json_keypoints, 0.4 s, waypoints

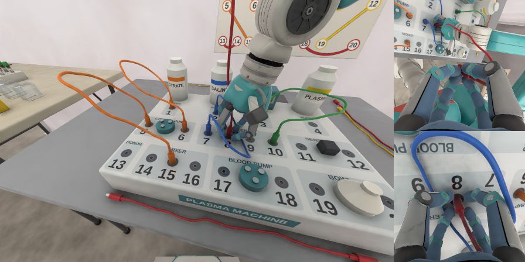R 394 -76 851, 5 19 -98, 84 53 14, 24, tips 0 -19 123, 18 0 123, 0 18 122, -18 0 123. L 351 43 1171, 10 -61 -79, 79 -43 43, 4, tips 0 14 121, 6 0 122, 0 -4 122, -14 0 121. Base. Head 0 41. Camera 161 0 1054, 75 0 -66, 0 -100 0
{"right": {"points": [388.1, -98.5, 968.8, 375.9, -87.5, 847.9, 412.3, -64.3, 854.2], "thumb": [0.0, -19.4, 122.7], "index": [18.0, 0.0, 122.5], "middle": [0.0, 17.6, 122.2], "ring": [-17.5, 0.0, 122.5]}, "left": {"points": [338.7, 115.7, 1265.5, 360.4, 37.8, 1176.1, 341.3, 48.1, 1165.7], "thumb": [0.0, 13.7, 121.4], "index": [6.3, 0.0, 122.3], "middle": [0.0, -3.7, 121.9], "ring": [-14.2, 0.0, 121.4]}, "base": [0.0, 0.0, 0.000], "head": [0.001, 0.716]}

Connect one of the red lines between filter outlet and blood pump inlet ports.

{"right": {"points": [387.8, -99.4, 971.4, 372.8, -90.1, 850.1, 415.0, -63.3, 857.4], "thumb": [0.0, -22.4, 123.7], "index": [22.0, 0.0, 123.5], "middle": [0.0, 22.6, 123.2], "ring": [-25.7, 0.0, 124.2]}, "left": {"points": [338.4, 115.8, 1265.7, 358.5, 38.7, 1175.4, 342.7, 47.3, 1166.8], "thumb": [1.0, 2.1, 114.8], "index": [-12.9, 0.0, 108.9], "middle": [0.0, 15.0, 108.7], "ring": [0.0, 5.0, 113.3]}}
